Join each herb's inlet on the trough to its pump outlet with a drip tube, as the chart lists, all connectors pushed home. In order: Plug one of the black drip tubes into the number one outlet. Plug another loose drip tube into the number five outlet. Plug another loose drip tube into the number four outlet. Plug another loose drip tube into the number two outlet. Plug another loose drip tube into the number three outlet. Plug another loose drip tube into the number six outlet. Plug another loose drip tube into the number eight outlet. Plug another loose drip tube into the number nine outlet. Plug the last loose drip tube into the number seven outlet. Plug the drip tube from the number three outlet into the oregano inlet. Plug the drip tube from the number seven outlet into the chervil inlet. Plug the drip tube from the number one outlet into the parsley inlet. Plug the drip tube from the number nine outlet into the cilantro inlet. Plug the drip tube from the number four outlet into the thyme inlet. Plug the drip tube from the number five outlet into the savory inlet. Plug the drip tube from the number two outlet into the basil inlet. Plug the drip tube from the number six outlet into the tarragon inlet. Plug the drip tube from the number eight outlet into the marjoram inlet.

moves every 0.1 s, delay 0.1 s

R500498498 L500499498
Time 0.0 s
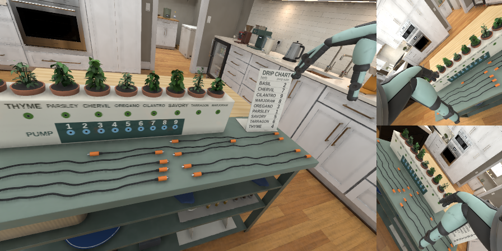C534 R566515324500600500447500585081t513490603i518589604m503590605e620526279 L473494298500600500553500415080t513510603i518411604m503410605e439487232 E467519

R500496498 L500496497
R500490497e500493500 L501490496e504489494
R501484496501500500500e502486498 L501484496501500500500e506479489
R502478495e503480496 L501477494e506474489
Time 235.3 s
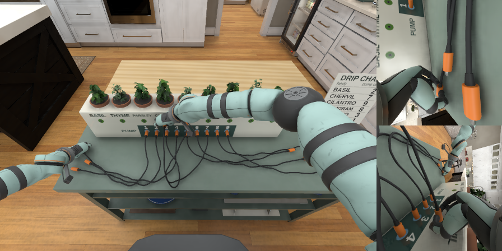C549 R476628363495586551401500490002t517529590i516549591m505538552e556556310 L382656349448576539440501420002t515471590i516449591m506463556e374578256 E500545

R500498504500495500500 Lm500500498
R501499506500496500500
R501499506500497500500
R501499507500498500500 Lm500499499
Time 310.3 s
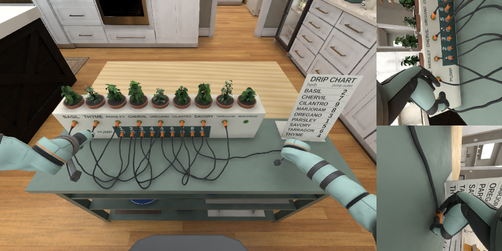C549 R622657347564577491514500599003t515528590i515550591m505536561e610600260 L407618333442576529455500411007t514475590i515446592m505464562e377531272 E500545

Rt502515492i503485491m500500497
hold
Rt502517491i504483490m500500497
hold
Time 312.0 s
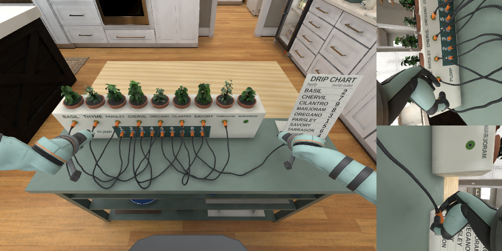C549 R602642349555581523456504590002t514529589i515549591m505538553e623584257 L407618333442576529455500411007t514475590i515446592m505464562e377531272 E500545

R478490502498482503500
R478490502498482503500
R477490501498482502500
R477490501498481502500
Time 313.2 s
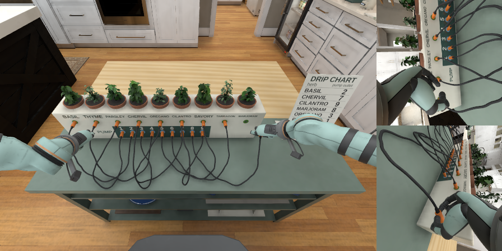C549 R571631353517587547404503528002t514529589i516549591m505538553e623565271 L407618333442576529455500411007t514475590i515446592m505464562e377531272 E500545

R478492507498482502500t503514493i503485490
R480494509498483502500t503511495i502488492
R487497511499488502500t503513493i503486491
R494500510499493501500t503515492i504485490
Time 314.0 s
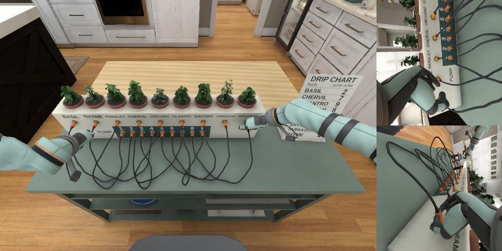C549 R561629359499589546400500498002t515529590i515549591m505538553e617570279 L407618333442576529455500411007t514475590i515446592m505464562e377531271 E500545

hold
R500499500
R500499502i501492495
R500499504
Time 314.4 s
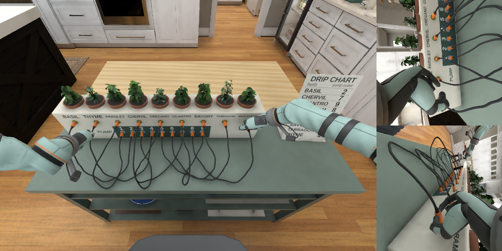C549 R561629359499589546400500498003t515528590i517549592m505538553e616570279 L407618333442576529455500411007t514475590i515446592m505464562e377531272 E500545

R499498504
R499498504
R500498503
R500498503501497500500
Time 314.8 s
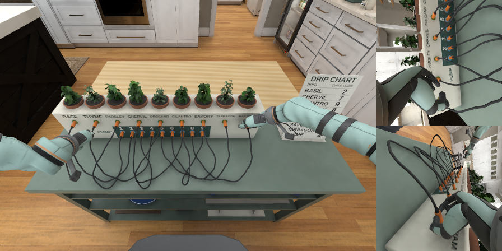C549 R561629362499589546400500498003t516528590i516549591m505538553e615571281 L407618333442576529455500411007t514475590i515446592m505464562e377531271 E500545

R501498503501493500500
R501499502500493500500t500509496i501491495
Rt500511495i502490494
Rt500513494i502488493
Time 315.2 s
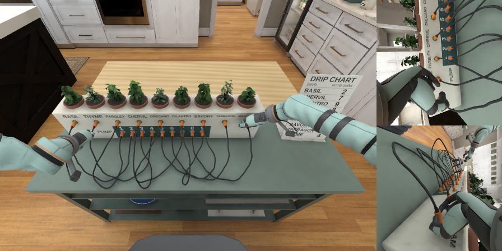C549 R561629363496588546400500491003t516528590i516549591m505538553e613572282 L407618333442576529455500411007t514475590i515446592m505464562e377531272 E500545

Rt500514493i502487492
Rt500517491i500485490
hold
R499497501500499500500
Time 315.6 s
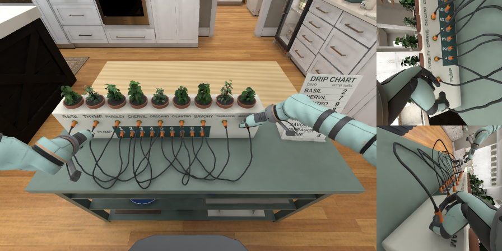C549 R561629363495588546400500490002t516529590i516549591m505538553e613572282 L407618333442576529455500411007t514475590i515446592m505464562e377531272 E500545

R499497502
R500497504500497500500
R500497505500495500500
R499498506500496500500
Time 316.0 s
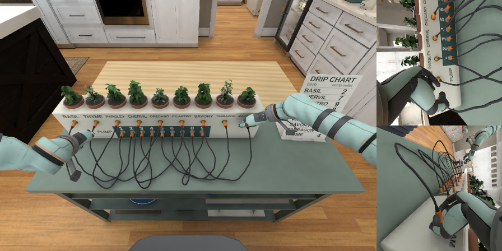C549 R561629363494589546401500486002t517529590i516549591m505538553e612573284 L407618333442576529455500411007t514475590i515446592m505464562e377531272 E500545

R499498506500497500500
R499498507500498500500
R500498507
R500498506501499500500
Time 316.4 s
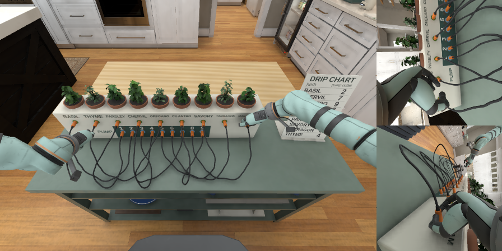C549 R561629365492589546402500482001t519529589i516549591m505538553e610573286 L407618333442576529455500411007t514475590i515446592m505464562e377531273 E500545

hold
R500497503500500500500
hold
R499498503t498511495i502488494 L500497499t500504501i500496500
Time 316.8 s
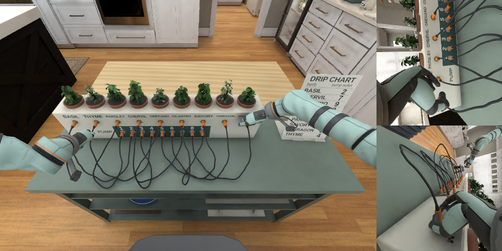C549 R561629365491588546402500481001t519529589i516549591m505538553e610573286 L407618333442576529455500411007t514475590i515446592m505464562e377531272 E500545

R499498501t499503499i500496499e500496502 L500490496t499509501i499491500e495499491
R500497499t500499500i500501500 L500482491t498514501i498486500e491498481
Rt500499500 L500474486t499511501i499487501e490491475
R500497498t499499500i500502500 L500470484t499509501i499492501
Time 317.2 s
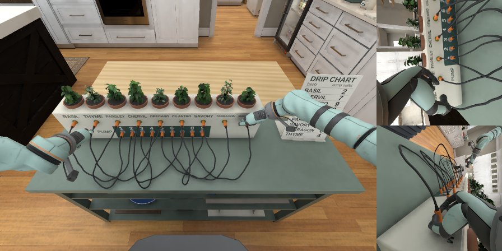C549 R561629365491588546402500482004t519527590i515550591m505538553e611572285 L407612330442576529455500411023t513486591i513435592m505464562e374529264 E500545

R500490491t499498500i500502500 L500479486
R500483483 L500491490
R500477474t498492500i499508500m500499503
R500474468t496487501i498513500m500499506 L500498498
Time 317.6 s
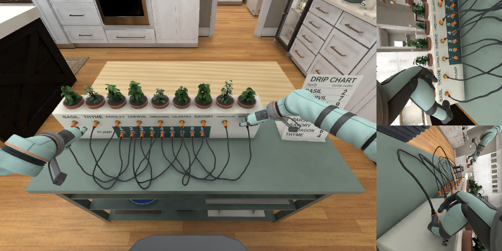C549 R561625361492588546402500482006t519526590i515552591m505538553e614570282 L407606326442576529455500411032t513492592i513430593m505464562e372527258 E500545

R500474464t496484503i498517501m500499507
R500475462t496489501m500500505
R500476461m500500504 L500499499
R501477461
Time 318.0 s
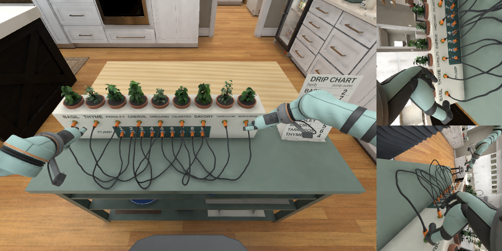C549 R561613344492588546402501482030t514510592i513569592m505536560e626558269 L407605325442576529455500411032t513492592i513430593m505464562e372527258 E500545

R500477460t499499500m500500502e514474475
R500481462e511473477
R500490473t500499500e507484483
R500498484
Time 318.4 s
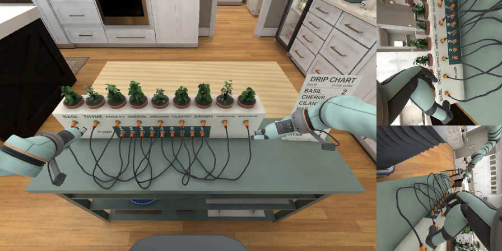C549 R561605328492588546402501482032t513509592i513570592m505536562e631548259 L407605325442576529455500411032t513492592i513430593m505464562e372527258 E500545

R500500492
hold
hold
hold
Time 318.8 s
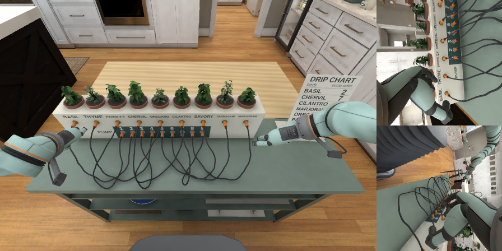C549 R561606326492588546402500482033t513508592i513570592m505536562e631548258 L407606326442576529455500411032t513492592i513430593m505464562e372527259 E500545

hold
hold
hold
hold
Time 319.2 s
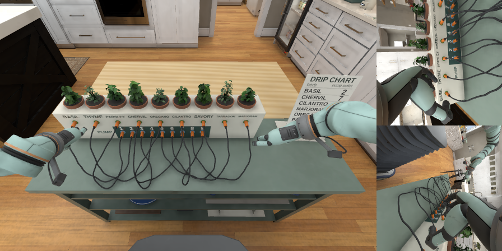C549 R561606326491589546402500482033t513508592i513570592m505536562e631548258 L407606326442576529455500411032t513492592i513430593m505464562e372527259 E500545

hold
hold
hold
hold
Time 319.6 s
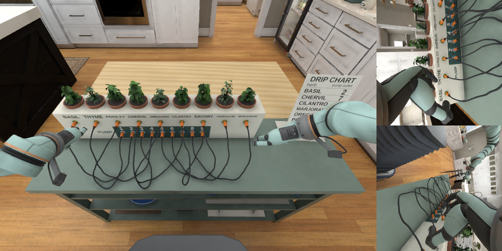C549 R561606326491589546402500482033t513508592i513570592m505536562e631548258 L407606326442576529455500411032t513492592i513430593m505464562e372527259 E500545

done
